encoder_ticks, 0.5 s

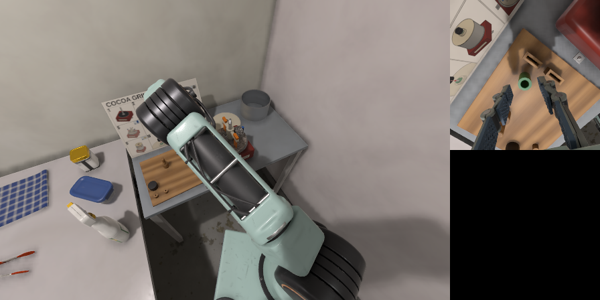R joints -59 64 -27 69 31 54 27, 475 435 87, 0 0 -100, 0 -100 0, 49. Torso joints 333. Base. Camera -8 147 768, 58 10 -81, 17 -99 0
1373,2776,1735,2830,2397,2667,2357,49,333,0,0,2048

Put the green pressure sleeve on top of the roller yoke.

1382,2815,1750,2817,2404,2637,2354,49,333,0,0,2048
